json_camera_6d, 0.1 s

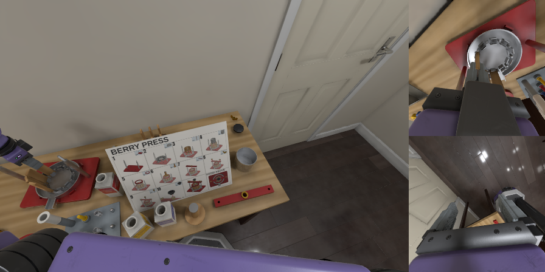R 706 4 451, 0 58 81, -15 80 -58, 94. L -677 115 661, 0 59 81, 88 38 -28, 8. Base. Head 6 54. Camera 722, 0 -58 -81
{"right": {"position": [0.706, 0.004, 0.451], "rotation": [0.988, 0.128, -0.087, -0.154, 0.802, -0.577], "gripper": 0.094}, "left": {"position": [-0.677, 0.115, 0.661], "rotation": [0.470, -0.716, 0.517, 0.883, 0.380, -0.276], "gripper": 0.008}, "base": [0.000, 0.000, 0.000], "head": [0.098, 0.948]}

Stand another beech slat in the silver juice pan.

{"right": {"position": [0.706, 0.004, 0.451], "rotation": [0.988, 0.128, -0.087, -0.154, 0.802, -0.577], "gripper": 0.094}, "left": {"position": [-0.677, 0.118, 0.662], "rotation": [0.470, -0.713, 0.520, 0.883, 0.380, -0.276], "gripper": 0.000}, "base": [0.000, 0.000, 0.000], "head": [0.098, 0.948]}
